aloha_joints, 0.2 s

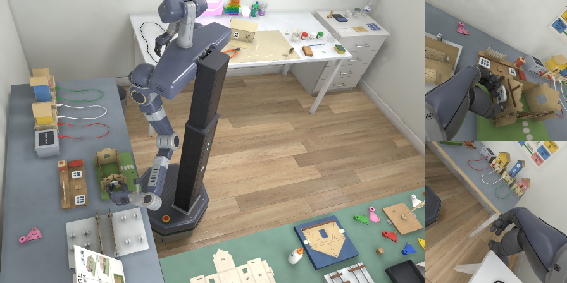R joints 86 71 -87 66 112 -83 -87, 408 -456 937, 1 6 -100, 44 89 6, 17, tips 15 31 124, 24 63 126, 6 63 125, -10 40 66, -21 40 59. L joints 5 -23 97 68 85 -98 -32, 88 430 821, 72 -56 -42, -56 -82 14, 23, tips 16 -23 124, 24 -71 126, 6 -53 125, -10 -41 61, -21 -40 55. Torso joints 638. Base. Camera -506 1072 2147, 19 -65 -74, -88 -45 17
[0.094, -0.407, 1.695, 1.186, 1.488, -1.714, -0.560, 0.24, 0.016, -0.023, 0.124, 0.024, -0.071, 0.126, 0.006, -0.053, 0.125, -0.010, -0.041, 0.061, -0.021, -0.040, 0.055, 1.499, 1.232, -1.516, 1.153, 1.946, -1.441, -1.525, 0.17, 0.015, 0.031, 0.124, 0.024, 0.063, 0.126, 0.006, 0.063, 0.125, -0.010, 0.040, 0.066, -0.021, 0.040, 0.059, 0.638, 0.000, 0.000, 0.000]

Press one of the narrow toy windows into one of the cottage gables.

[0.105, -0.402, 1.685, 1.198, 1.478, -1.714, -0.557, 0.09, 0.017, -0.028, 0.123, 0.023, -0.066, 0.125, 0.006, -0.053, 0.125, -0.010, -0.041, 0.061, -0.021, -0.040, 0.055, 1.499, 1.232, -1.516, 1.152, 1.946, -1.441, -1.526, 0.18, 0.015, 0.031, 0.124, 0.024, 0.063, 0.126, 0.006, 0.063, 0.125, -0.010, 0.041, 0.065, -0.021, 0.040, 0.058, 0.638, 0.000, 0.000, 0.000]
